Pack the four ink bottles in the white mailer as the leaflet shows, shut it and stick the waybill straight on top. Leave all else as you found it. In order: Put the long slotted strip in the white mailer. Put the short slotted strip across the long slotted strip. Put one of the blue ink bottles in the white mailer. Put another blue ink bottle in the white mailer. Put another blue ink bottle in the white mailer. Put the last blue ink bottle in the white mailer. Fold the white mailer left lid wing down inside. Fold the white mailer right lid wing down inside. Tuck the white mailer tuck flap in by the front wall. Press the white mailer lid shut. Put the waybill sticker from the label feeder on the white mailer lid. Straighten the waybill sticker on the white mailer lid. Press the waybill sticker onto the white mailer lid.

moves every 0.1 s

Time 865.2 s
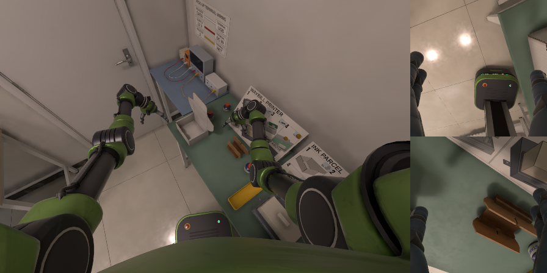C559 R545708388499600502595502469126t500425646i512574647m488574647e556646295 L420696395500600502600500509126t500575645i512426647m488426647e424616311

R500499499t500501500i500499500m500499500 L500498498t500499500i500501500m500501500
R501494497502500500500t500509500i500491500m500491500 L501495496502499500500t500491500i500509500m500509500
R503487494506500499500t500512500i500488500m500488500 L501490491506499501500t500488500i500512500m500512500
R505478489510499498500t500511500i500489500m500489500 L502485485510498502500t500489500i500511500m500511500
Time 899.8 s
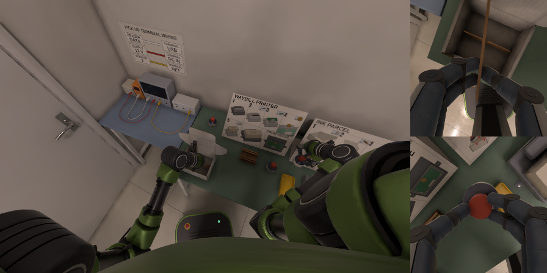C559 R617677327517597516549506413020t500481645i512519646m488518645e554657254 L485685324494593535599509492000t500510645i512495646m488495646e439657230

L498533518500519500500
L498530516500517500500
L498525514500515499500
L498519509500511499500
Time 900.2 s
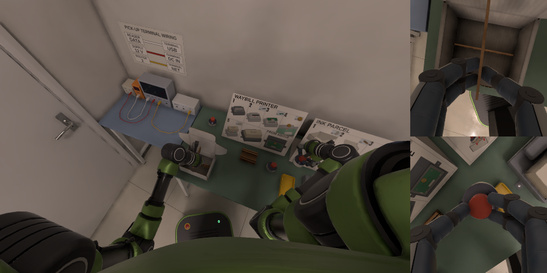C559 R617677327517597516549506413020t500481645i512519646m488518645e554657254 L485695330502594535595509472000t500510645i512495646m488495646e442657234

L498513506500508500500
L499508503
hold
hold
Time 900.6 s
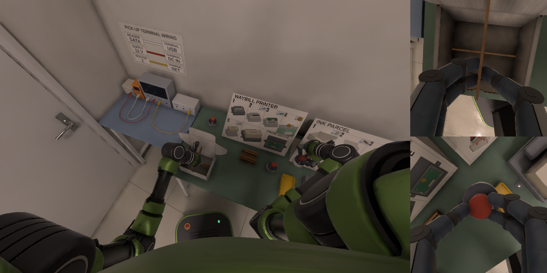C559 R617677327517597516549506413020t500481645i512519646m488518645e554657254 L485698332503594535594509467000t500510645i512495646m488495646e442657236

hold
L499507498500500497500
L499515497499500495500
L499523497
L499524498
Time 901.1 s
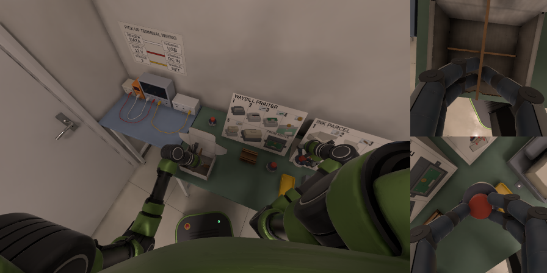C559 R617677327517597516549506413020t500481645i512519646m488518645e554657254 L485702331507594534594505467000t500510645i512495646m488495646e442657235

L499523498
L499520498
L499518499
L499516499
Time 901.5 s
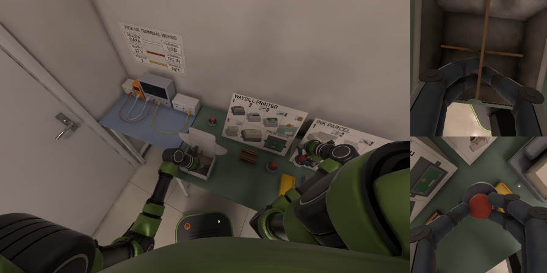C559 R617677327517597516549506413020t500481645i512519646m488518645e554657254 L485710331507594534594505467000t500510645i512495646m488495646e442657235

L499514499
L499512499
L499510499
L500509499
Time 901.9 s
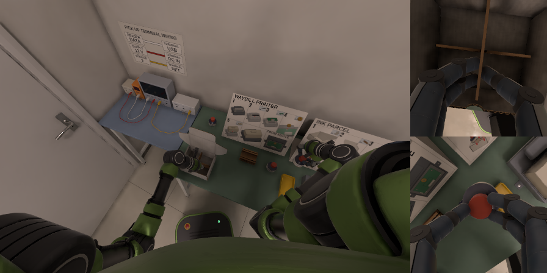C559 R617677327517597516549506413020t500481645i512519646m488518645e554657254 L485715331507594534594505467000t500510645i512495646m488495646e442657235

L500510499
L500511499
L499513499
L499513498t500490496i500509496m500509496
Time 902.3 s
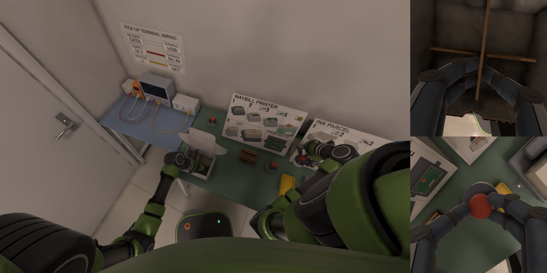C559 R617677327517597516549506413020t500481645i512519646m488518645e554657254 L485719331507594534594505467000t500510645i512495646m488495646e442657235

L499509499t500497499i500503499m500503499
Lt500501500i500499500m500499500
Lt500502500i500498500m500498500
Lt500503500i500497500m500497500
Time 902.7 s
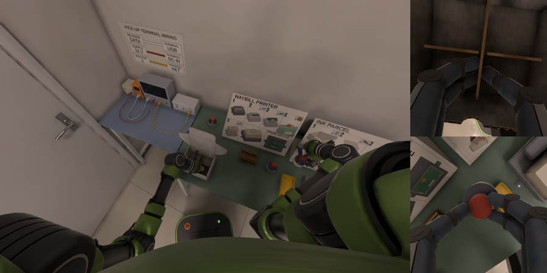C559 R617677327517597516549506413020t500481645i512519646m488518645e554657254 L485722331507594534594505467001t500511645i512493647m488493646e442657236

Lt500504500i500496500m500496500
Lt500506500i500493500m500493500
Lt500503500
hold
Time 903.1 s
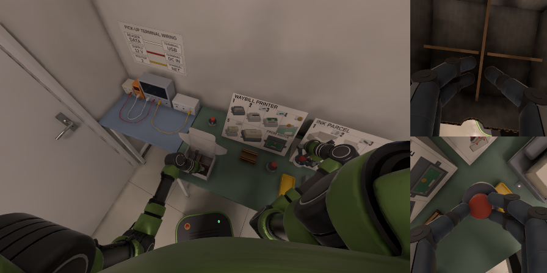C559 R617677327517597516549506413020t500481645i512519646m488518645e554657254 L485722331507594534594505467012t500517645i512487646m488487646e442657235

hold
Li500499500m500499500
Li500499500
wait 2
R488498499500497500500 L499490499
R476496499500493500500 L499480499
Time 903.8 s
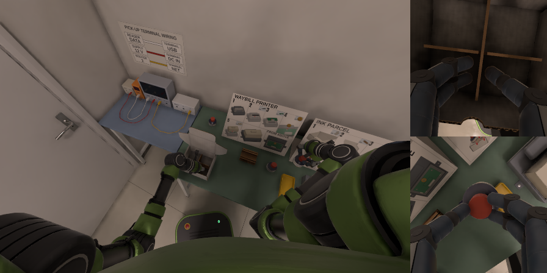C559 R617677327517597516550506413020t500481645i512519646m488518645e553657254 L485721331507594534594505467014t500516645i512485647m488485646e442657235

R461495498500489500500 L499470499
R451494498500486500500 L497466498
R442494498500484500500 L487462499503499499500
R436493498500482500500 L474461500507499498500
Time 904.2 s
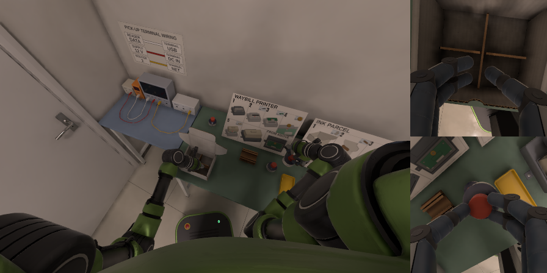C559 R601675327514597518562505422020t500481645i512519646m488518645e547657248 L484710331507593535594505467014t500516645i512485647m488485646e442657234

R433493498501481501500 L458466502512499497500
R432494499501480501500 L447472503516500496500
R433495499500479501500 L441477503518499496500
R433496499500479501500 L440478504518499496500
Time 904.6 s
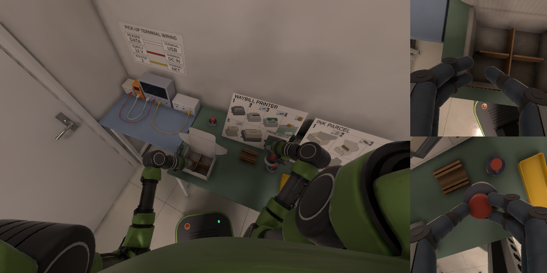C559 R577673327510597521579505439020t500481645i512519646m488518645e543655239 L467699333512586550595506468014t500516645i512485647m488485646e443656224

R433496500500479501500 L440480505518499496500
R433497500500479501500 L439481507518499496500
R434499501500478501500t500517493m500487496 L439483509517499495500
R435500501501477501500 L439486511517499495500
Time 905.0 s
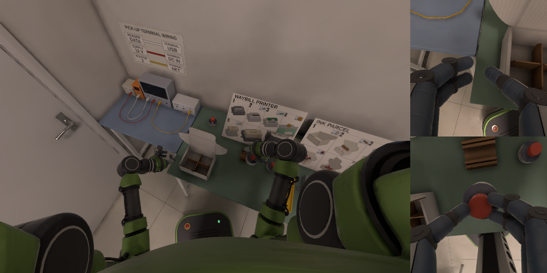C559 R553673327504597522592505462020t500481645i512519646m488518646e546654232 L446691336516572568595507471014t500516645i512485647m488485646e448655222

R435502502501477501500 L441492516515498494500
R436503502500477501500 L444498520513498494500
R436506503500477501500 L455506523509498494500
R436508503500478502500 L467513524505498495500
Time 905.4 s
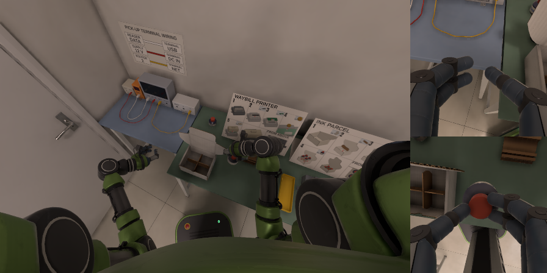C559 R531674328498597523599505489020t500481645i512519646m488518646e553655234 L426690342520558579596504473014t500516645i512485647m488485646e447657232

R435511504500481502500 L481515521501498496500
R435513504500485501500 L490513516
R435517505500490501500 L496507508499499499500
R436520505
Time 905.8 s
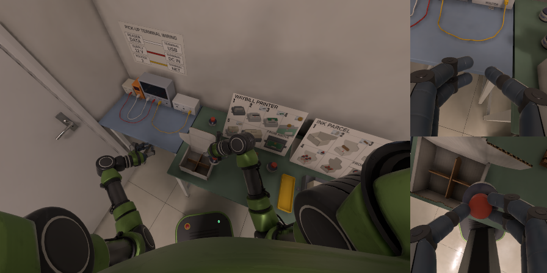C559 R508679329493597522600505509020t500481645i512519646m488518646e556656242 L421694348521557580597500475014t500516645i512485647m488485646e442657238

R438523506 L500500499
R441525507
R448525507
R456522507
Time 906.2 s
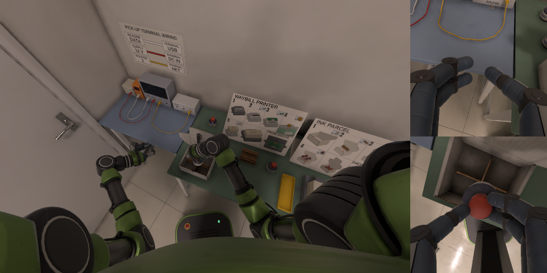C559 R487688331493597521599505510020t500481645i512519646m488518646e553657251 L421695349520557580597500475014t500516645i512485647m488485646e442657238

R467517506
R476512504
R487507502 L501499499
hold
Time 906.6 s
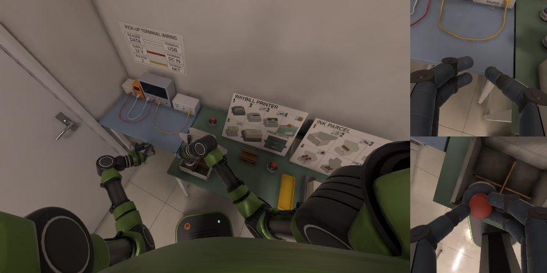C559 R477693333492597521599506510020t500481645i512519646m488518646e550657255 L421695349520557580597500475014t500516645i512485647m488485646e442657238

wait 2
R501499499
hold
R501499499 L501499499
R502499499
hold
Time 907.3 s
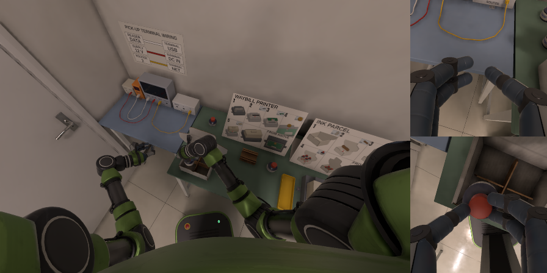C559 R476693333492597522599506510020t500481645i512519646m488518646e550657255 L421695349520557580597500475014t500516645i512485647m488485646e442657238

hold
L501499499
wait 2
R499509498501500498500
R498518496502500497500
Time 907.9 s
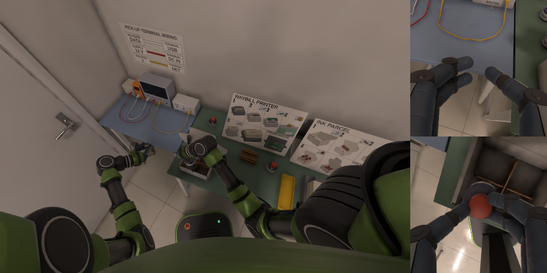C559 R477694333492597522599506510020t500481645i512519646m488518646e550657255 L421695349520557580597500475014t500516645i512485647m488485646e442657238

R498527496
R500530497
R501532499
R501532499
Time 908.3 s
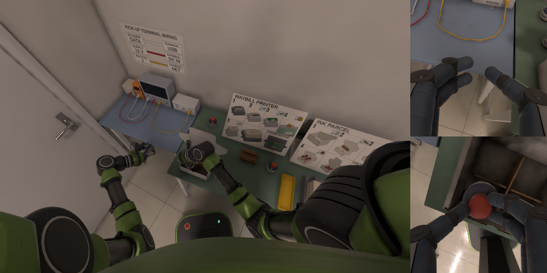C559 R476705332495597523599503510020t500481645i512519646m488518646e551657254 L421695349520557580597500475014t500516645i512485647m488485646e442657238

R501528499
R501523499
R500517499
R500513499t500513495i500487495m500490496
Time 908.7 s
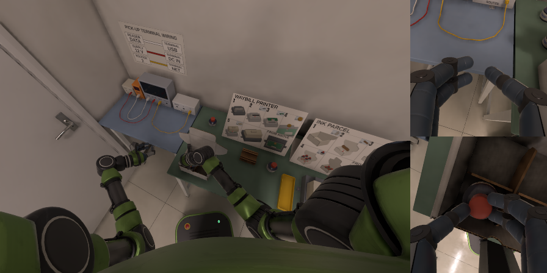C559 R476714332495597523599503510020t500481645i512519646m488518646e551657254 L421695349520557580597500475014t500516645i512485647m488485646e442657238

R500508499t500504499i500496499m500496499
Rt500499500i500501500m500501500
Rt500498500i500502500m500502500
Rt500497500i500503500m500503500
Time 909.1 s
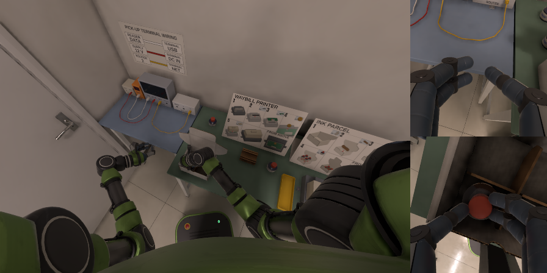C559 R476716332494597523599503510024t500479645i512521646m488520646e551657254 L421695349520557580597500475014t500516645i512485647m488485646e442657238

R501500499
hold
Rt500499500m500502500
Rt500498500
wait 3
R501489499
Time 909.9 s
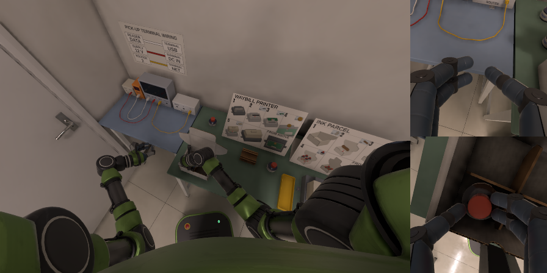C559 R476716332494597523599503510031t500476645i512523646m488523646e551657254 L421695349520557580597500475014t500516645i512485647m488485646e442657238

R501479499
R501468499
R501462499t500495500i500505500m500505500
R501452501501500500500t500493500i500507500m500507500
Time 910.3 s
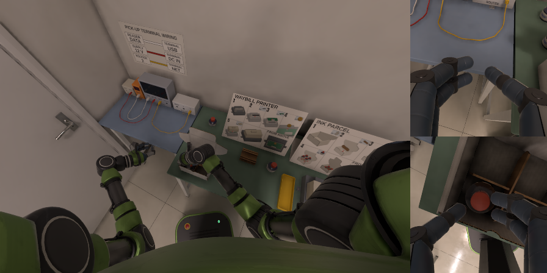C559 R476707332494597523599503510033t500475645i512524646m488524646e551657254 L421695349520557580597500475014t500516645i512485647m488485646e442657238

R502443504502499501500
R504437507503498501500
R505434509503497502500
R505434509504496502500
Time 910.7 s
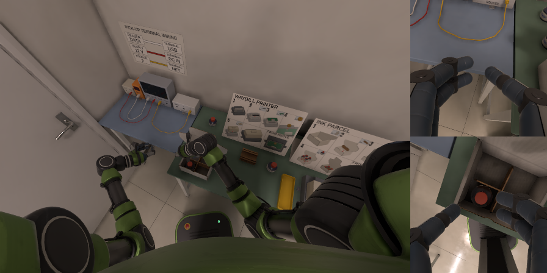C559 R477686335492596526599505512044t500469645i512530646m488530646e550657256 L421695349520557580597500475014t500516645i512485647m488485646e442657238

R506434510504496503500
R507434511505496503500
R508435515506495503500
R511437520507493503500
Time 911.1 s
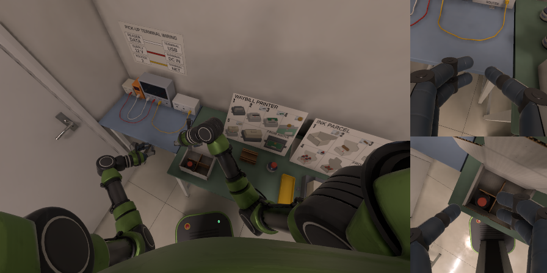C559 R479662339487594532598508518045t500469645i512530646m488530646e545656264 L421695349520557580597500475014t500516645i512485647m488485646e442657238

R514443527509491504500
R519458538509487503500
R523475548509484502500
R526494556505482499500
